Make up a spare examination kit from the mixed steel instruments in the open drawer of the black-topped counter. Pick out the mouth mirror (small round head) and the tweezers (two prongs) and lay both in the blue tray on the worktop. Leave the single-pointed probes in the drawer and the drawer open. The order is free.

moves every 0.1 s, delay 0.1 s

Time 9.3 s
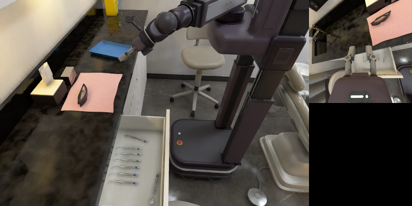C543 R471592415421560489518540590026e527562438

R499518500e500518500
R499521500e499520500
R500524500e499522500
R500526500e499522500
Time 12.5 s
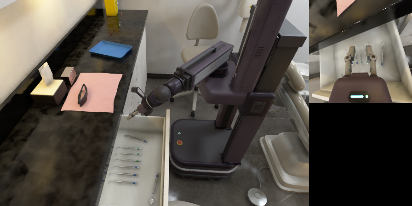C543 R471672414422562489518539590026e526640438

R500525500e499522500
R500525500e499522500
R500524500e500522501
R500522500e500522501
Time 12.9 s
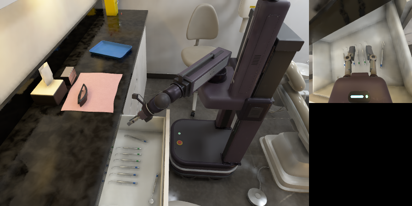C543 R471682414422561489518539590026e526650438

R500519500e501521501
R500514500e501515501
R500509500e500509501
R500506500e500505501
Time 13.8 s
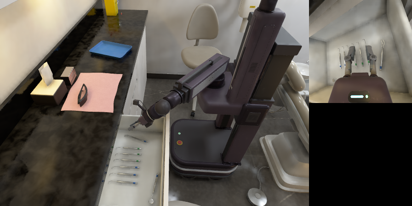C543 R471690414421560489518540590026e527660438

R500516500e500515501
R500523500e500521501
R500527500e499523500
R500526501e499522500
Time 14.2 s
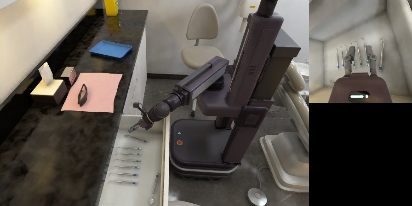C543 R471696414421560489518540590026e527666438

R500523500e500522501
R500517500e501518501
hold
hold
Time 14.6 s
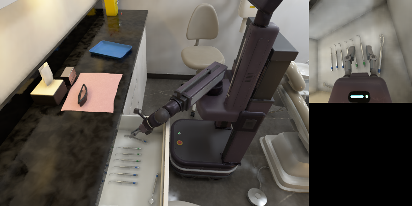C543 R471705414421560489518540590026e527676438

R500499501501500500500
R501502503504501499500
R503504505507503498500
R504506507510505496500
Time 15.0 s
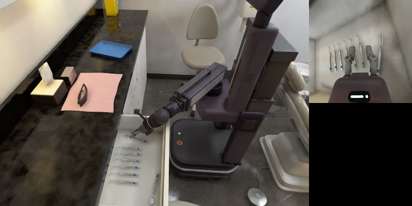C543 R471706415421561491519537591026e527676438

R505508509513506493500
R506511511513506490500
R506514511512506488500
R506516509509505485500
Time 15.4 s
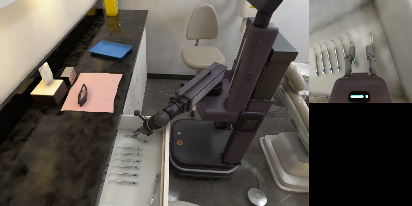C543 R473709419427568508529519594026e526676434

R506517507506503483500
R505516506502502483500
R504515503499502484500
R502512501498501487500
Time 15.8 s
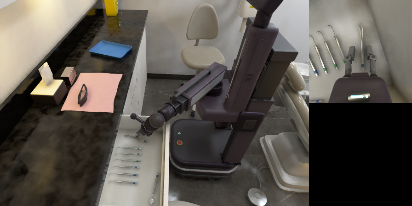C543 R476716422446582519536502593026e520676431

R501508500497500491500
hold
hold
hold
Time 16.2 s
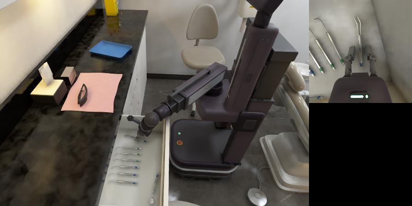C543 R476720423458589516537500593026e515676432

R500501500500500498500
R500503500499500496500
R499505500497500494500
R499505500497500493500
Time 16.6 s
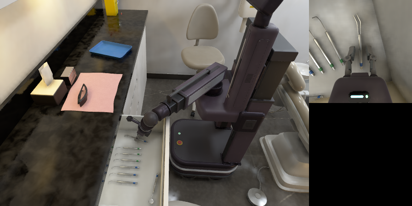C543 R476721423462591515537500593026e514676432

R499505500498500493500
R500503500498500495500
R500502500498500496500
R500502501498500496500
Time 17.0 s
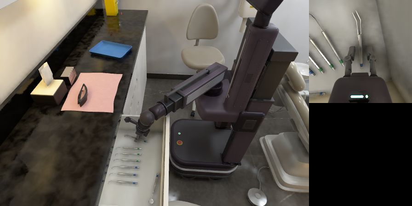C543 R476722423470595512537500593026e510676433

R499503500498500495500
R499503500498500495500
R500500500500500501500
hold
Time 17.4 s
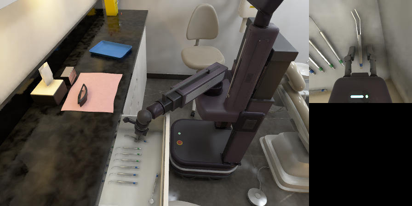C543 R476723423476597509537500593027e507676434

hold
hold
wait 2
R500499500501500502500
R500498500501500503490
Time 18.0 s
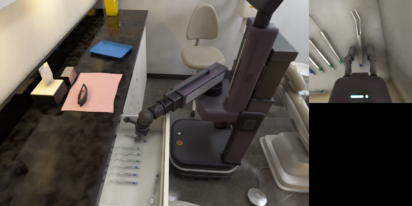C543 R476723423473596510537500593026e508676434

R500498500501500502490
R500499500500500501474
hold
hold
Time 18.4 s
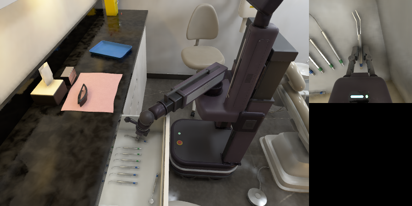C543 R476722423471595511536500593008e510676434

hold
hold
hold
R493498504501500504500
R486495507502500508500
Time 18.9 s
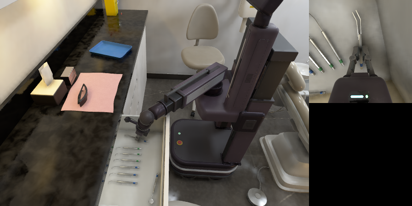C543 R476722423470595511536501593007e510676434

R480493507500499511500
R476491504497499514500
R476490499493498514500
R478490493490497513500
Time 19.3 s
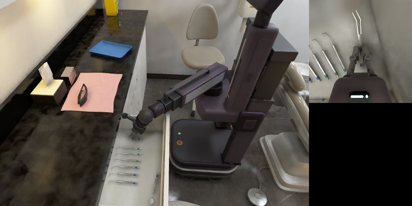C543 R467719425454588509535509593007e509676437

R481490488487496511500
R486491485484496508500
R492492483483495505500
R495492481483494503500
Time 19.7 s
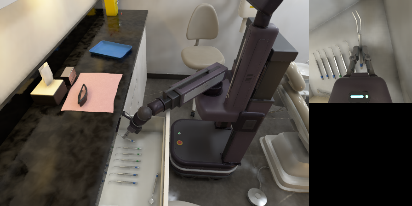C543 R459715420442581488527533591007e508676440

R499492480483494501500
R502493480483494499500
R506494481483494496500
R509494482484494494500
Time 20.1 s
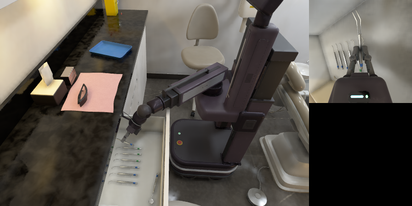C543 R459712411444574464519554582007e507676443

R512494483485494493500
R514494484485493492500
R516494486486493490500
R518495488487493489500
